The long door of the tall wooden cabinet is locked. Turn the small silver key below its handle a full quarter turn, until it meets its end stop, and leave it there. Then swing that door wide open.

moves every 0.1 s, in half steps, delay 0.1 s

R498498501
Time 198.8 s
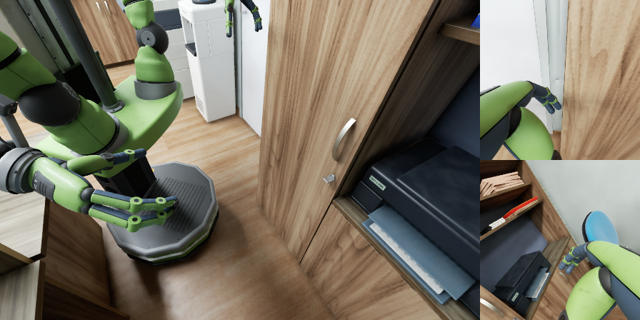C545 R460564311573546550557500418118t515472641i523610644m506610644e360472350 L500550452532587461432493427118t515527641i523390644m506390644e391472512

R498502501 L498502501
R500510500e500510500 L498510501e500510500
R501522502e500524500 L500522503e498524501
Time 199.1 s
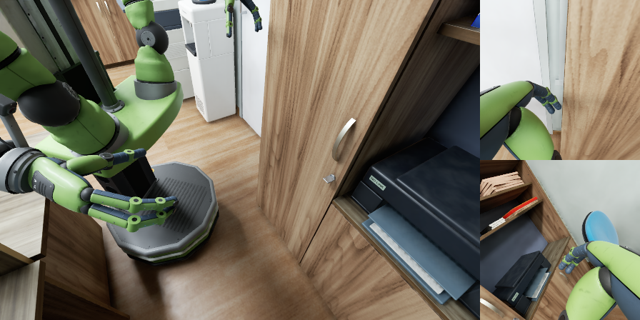C545 R460564311573546550557500418118t515472641i523610644m506610644e360472351 L500550452532587461432493427118t515527641i523390644m506390644e391472512

R501534502e498538501 L501536502e500538500
R500546503e500546500 L501546502e500546500
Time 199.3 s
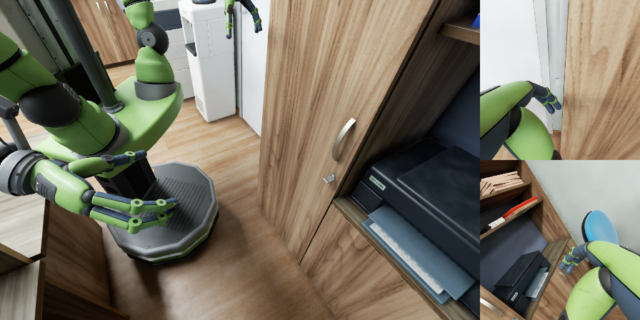C545 R460565311573546550557500418118t515472641i523610644m506610644e360473350 L500551452532587461432493427118t515527641i523390644m506390644e391474512

R498556501e503550495 L500556500e502550499
R498562501e505554491 L498560501e502552499
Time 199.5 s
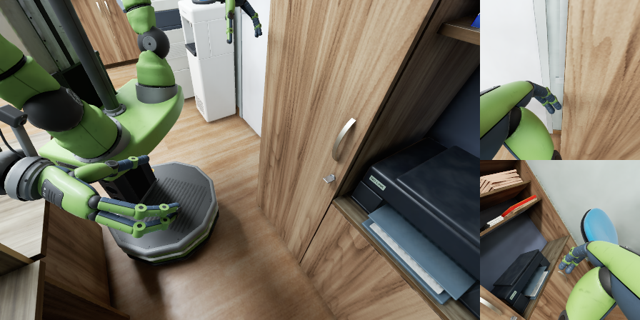C545 R460569311573546550557500418118t515472641i523610644m506610644e360477350 L500555452532587461432493427118t515527641i523390644m506390644e391478512

R500558500e504554492 L498560501e502552499
R500554500e502552496 L498556501e502552499
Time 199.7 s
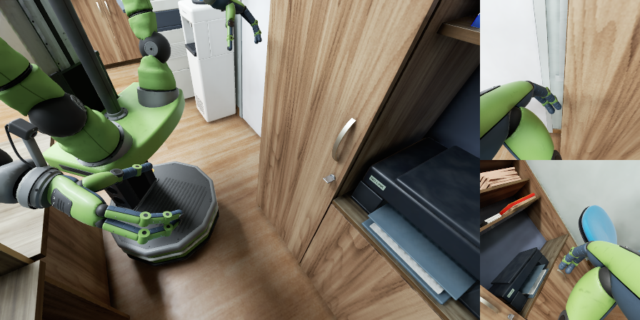C545 R460575311573546550557500418118t515472641i523610644m506610644e360482349 L500561452532587461432493427118t515527641i523390644m506390644e392482511

R500550500e500552500 L498552501e502552499
R498550501e500552500 L500552500e500552500
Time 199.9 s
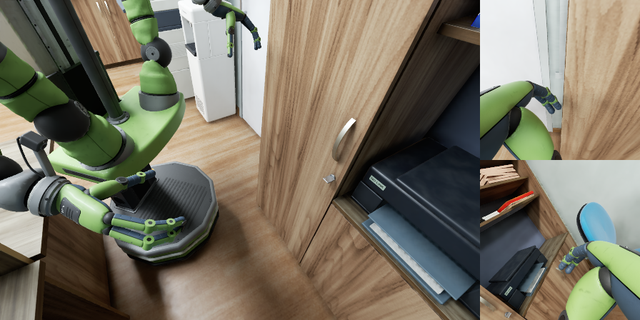C545 R460580311573546550557500418118t515472641i523610644m506610644e361487349 L500566452532587461432493427118t515527641i523390644m506390644e392487511

R500548503e500552503 L501548502e500552500
R500548503e500552503 L501550502e500552500
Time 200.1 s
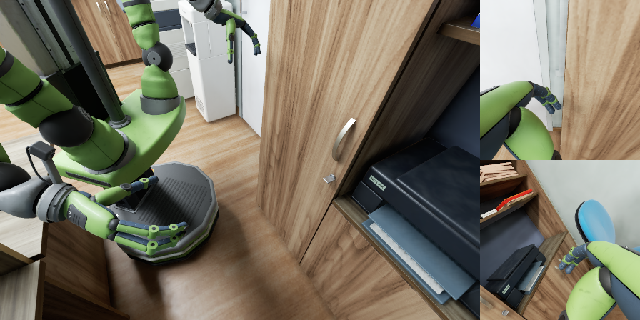C545 R460585311573546550557500418118t515472641i523610644m506610644e361491349 L500571452532587461432493427118t515527641i523390644m506390644e392491511

R501550502e500552500 L500550503e500552500
R500550500e498552501 L498550501e498552501
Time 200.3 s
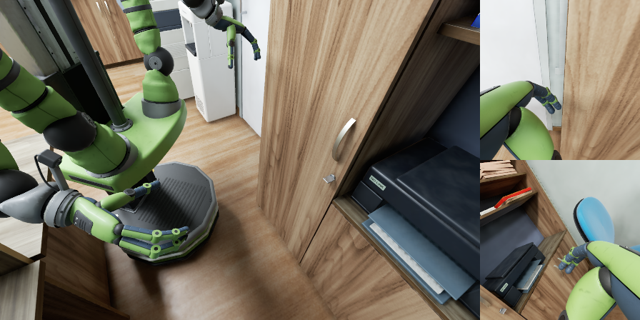C545 R460589311573546550557500418118t515472641i523610644m506610644e361496349 L500575452532587461432493427118t515527641i523390644m506390644e392496511

R500550500e498552501 L498548501e498552501
R498548501e500552503 L500548500e500552500
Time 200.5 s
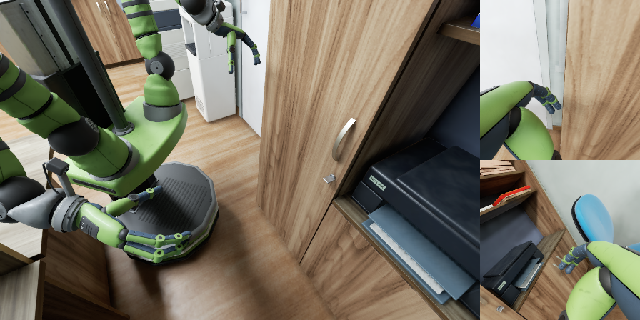C545 R460593311573546550557500418118t515472641i523610644m506610644e361501349 L500579452532587461432493427118t515527641i523390644m506390644e392500511

R498552501e500552500 L498552501e500552500
R498550501e500552500 L500552500e500552500
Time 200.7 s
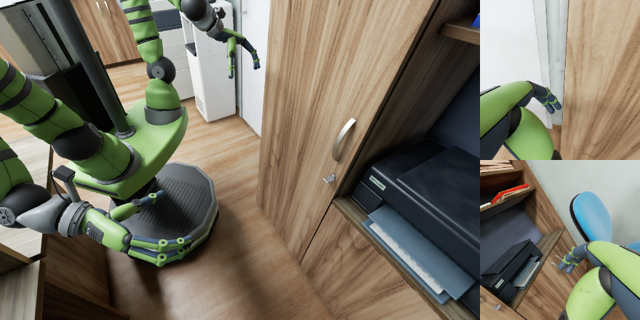C545 R460598311573546550557500418118t515472641i523610644m506610644e361505349 L500584452532587461432493427118t515527641i523390644m506390644e392505511

R500550500e500552500 L498552501e500552500
R500548500e500552500 L501550502e500552500
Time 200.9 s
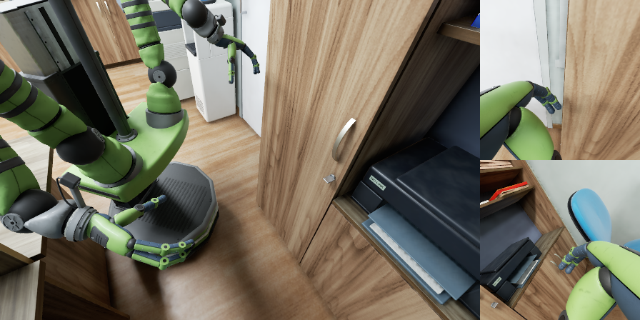C545 R460603311573546550557500418118t515472641i523610644m506610644e361510349 L500589452532587461432493427118t515527641i523390644m506390644e392510511

R500550500e500552500 L500552503e500552500
R498550501e498552501 L501550502e500552500
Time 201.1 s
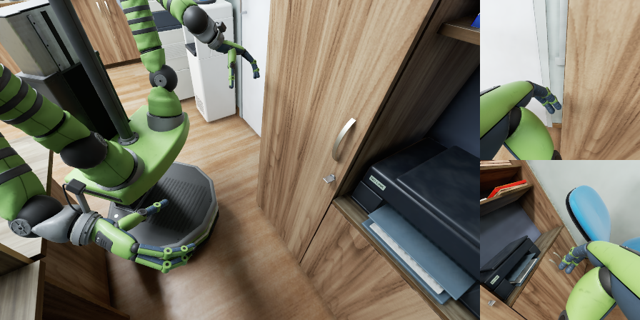C545 R460607311573546550557500418118t515472641i523610644m506610644e361514349 L500594452532587461432493427118t515527641i523390644m506390644e392514511

R500544503e495550507 L498544501e497552502
R500532503e493544511 L500532500e495548504
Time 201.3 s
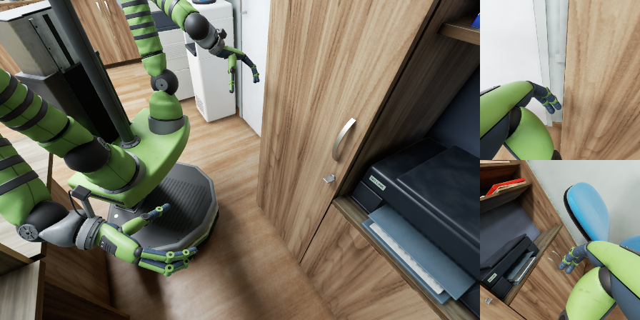C545 R460612311573546550557500418118t515472641i523610644m506610644e361519349 L500598452532587461432493427118t515527641i523390644m506390644e392519511

R501520502e495530509 L498520501e497532502
R500508500
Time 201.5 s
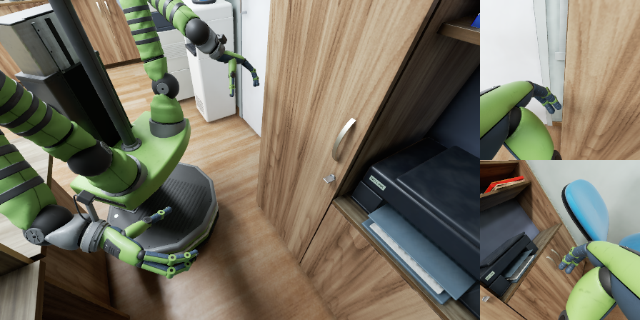C545 R460615311573546550557500418118t515472641i523610644m506610644e360523350 L500601452532587461432493427118t515527641i523390644m506390644e392523512

hold
hold
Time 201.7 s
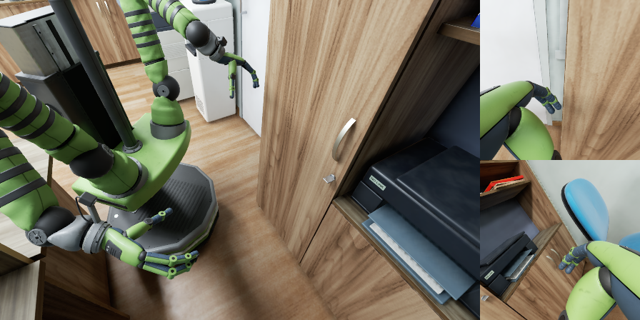C545 R460617311573546550557500418118t515472641i523610644m506610644e360525351 L500603452532587461432493427118t515527641i523390644m506390644e391525512

hold
R504504505504500502500t500502501i500498500m500498500 L500498490504504499500t500498501i500502500m500502500
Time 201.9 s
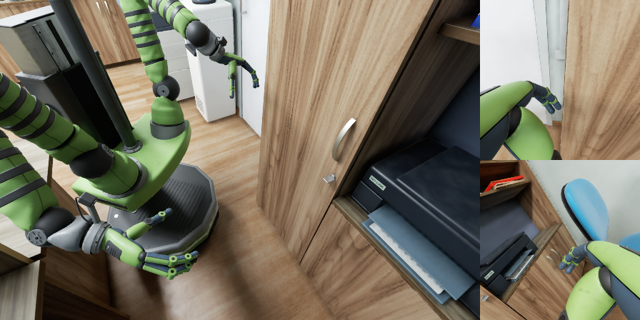C545 R460617311573546550557500418118t515472641i523610644m506610644e360525351 L500603452532587461432493427118t515527641i523390644m506390644e391525512

R509510508507500505500t500507502i500492500m500492500 L503496478509510498500t500493502i500508500m500508500
R518518513513498510500t500511502i500488500m500488500 L509494460516518495500t500489502i500512500m500512500
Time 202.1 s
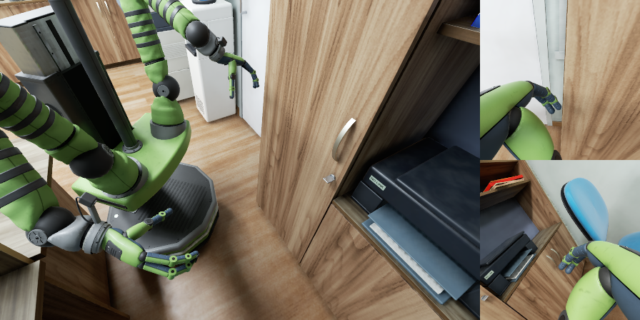C545 R461617311573546551557501418118t515473641i523609644m506609644e360525350 L500603451532587462431494428118t515527641i523391644m506391644e392525512

R525524516518496513500t500511501i500488500m500488500 L514492448522524495500t500489501i500512500m500512500
R532528521522496515500t500508503i500488500m500488500 L519488437528528493500t500492503i500512500m500512500
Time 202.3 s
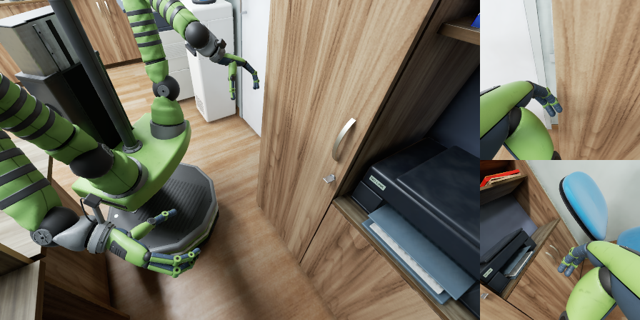C545 R462619313571546553557506418105t515481643i523601644m506601644e361525349 L501602448531588465427499432105t515519643i523399644m506399644e395525512

R535530521525496516500t500511501i500488500m500488500 L522486431531530494500t500490500i500512500m500512500
R537532521525498518500t500510500i500488500m500488500 L525486432529532492500t500491500i500512500m500512500
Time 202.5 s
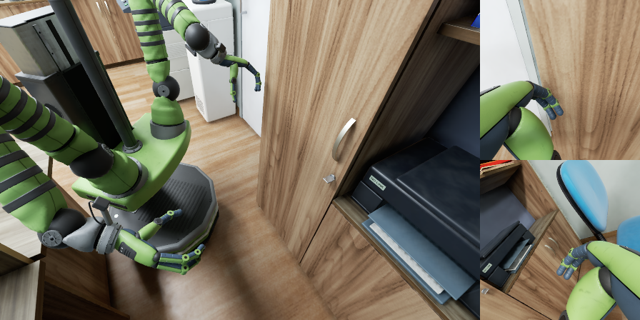C545 R465621315568546557558515420094t515485645i523593644m506594644e362526347 L502601442529591470421506439094t515515645i523407644m506406644e401524512

R537532521525498518500t500511499i500488500m500488500 L526488430529532492500t500489499i500512500m500512500
R540534522525500521500t500502499i500488500m500488500 L528488432529532492500t500495500i500512500m500512500
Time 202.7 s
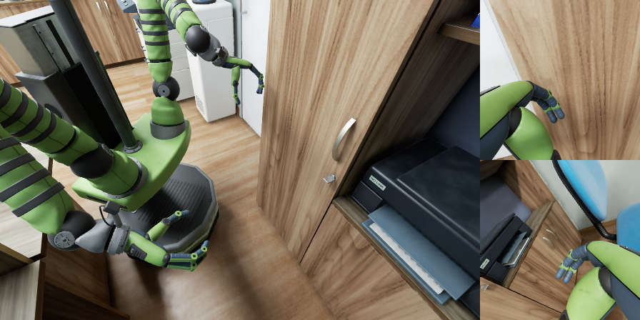C545 R468624317565545562557525422078t515494645i523586644m506586644e365526344 L505600436529593476416513447078t515507644i523414644m506414644e411523512

R542534520525502521500t500501498i500488500m500488500 L528488432531532494500i500512500m500512500
R546534522525502521500t500506499i500488500m500488500 L530488435531532494500t500494499i500505500m500505500
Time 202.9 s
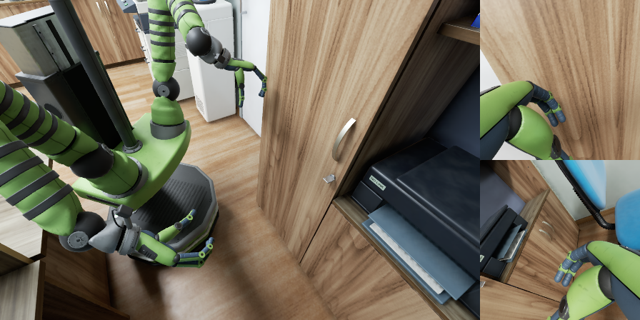C545 R471627319562544565556534424071t515493645i523578644m506579644e368527340 L507599430529594482412519458069t515506645i523422644m506421644e423524512

R547534521522504521500t500507501i500495500m500495500 L530488435531532494500t500494500i500505500m500505500
R551536523522506521500t500510501i500495500m500495500 L531488437531532491500t500490501
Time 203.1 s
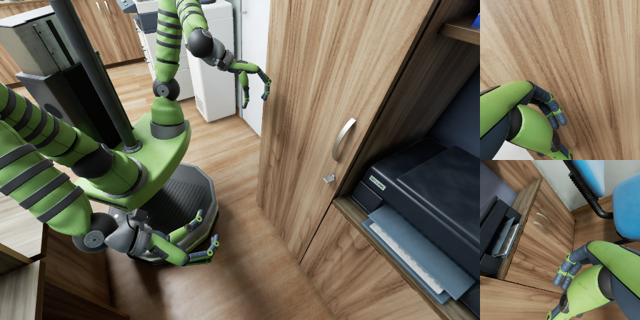C545 R474630320560543567553541426063t515495644i523573644m506573644e371528337 L509598426529595487409523466062t515503645i523426644m506426644e435527512

R554536523520508522500t500510501m500497500 L533488435531532491500t500489501
R560536524519510521500t500511501 L534488437531532491500t500497501i500504500m500502500
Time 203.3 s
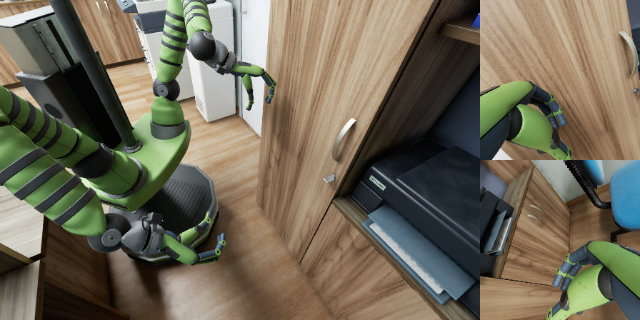C545 R480634323558542570548552429053t515502645i523569644m506570644e375529334 L513597420530595495406529480053t515496645i523428644m506428644e445529510

R566534525518512519500t500501500m500499500 L535488439531532494500t500489502i499509498m500505499
R572532527517516518500t500507501i499494498m500497499 L537488440531532494500t500498500i500501500m500501500
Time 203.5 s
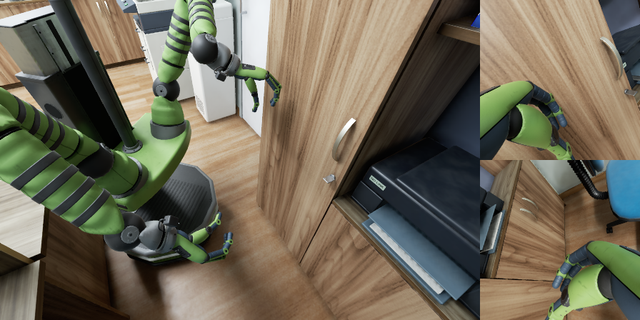C545 R485637325557542570542559431045t515508646i523568644m506568644e379531330 L517596414532595501406532492049t515493646i523430644m506429644e453532506

R577530526517518518500t500502500i500499500m500499500 L537488440531534494500t500490501i500503499m500502499
R581526528514520514500t500505500i500501500 L537488440529534492500t499502499i501494501m500497500
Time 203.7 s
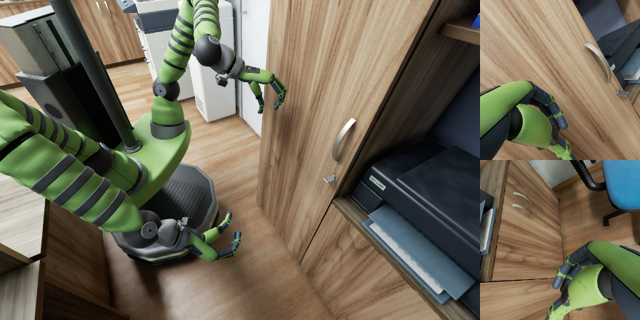C545 R492640327558542570536564432042t515509646i523565643m506567643e385533327 L520595409534594507406534505041t515488647i523433643m506431643e459535502

R582522529514520512500t500503500i500501500 L537488440529532492500e551528455
R582518532513520507500t500511501i500494498m500497499 L538488442531532491500m500498501e548530454
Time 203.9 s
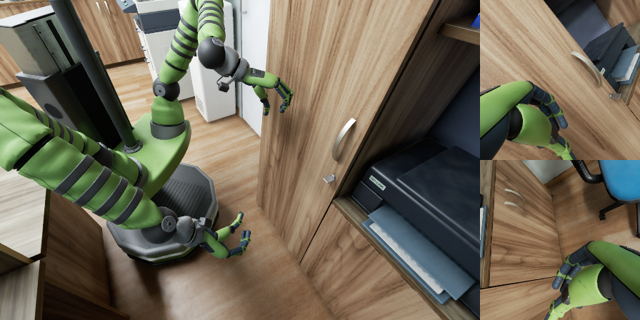C545 R498642329559541569530568433040t515511646i523566643m506567644e391535325 L523594405536593511407534515039t515486647i523433643m506431643e464537498

R583512531512520503500t500501500i500501500m500501500 L539490443532532492500
R583508534513520500500 L539488443532532492500t500501500
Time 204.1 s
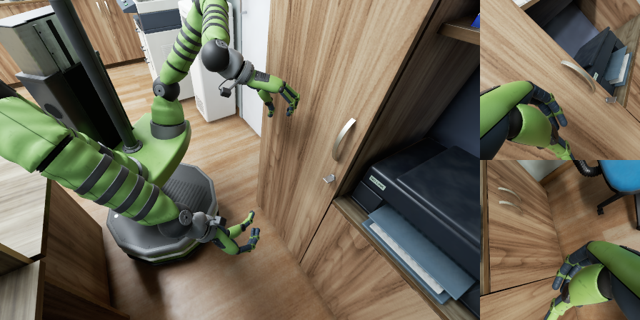C545 R507644332563540567523572435032t515517647i523563642m506565643e397536325 L528593399541590518411534530046t515489646i523429644m506428644e468539494

R580502536513520497500 L538488444529532492500
R570500534512518496500 L533490451525528493500
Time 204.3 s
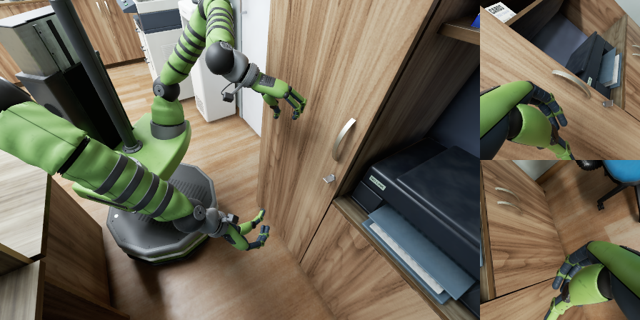C545 R515645335567537564519575437037t515515647i523567643m506567644e402539324 L531592394544587523415532542046t515490646i523429644m506429644e472542490

R558498531512514496500e516550436 L526492459521524494500
R548494525509512495500 L523492464519520495500
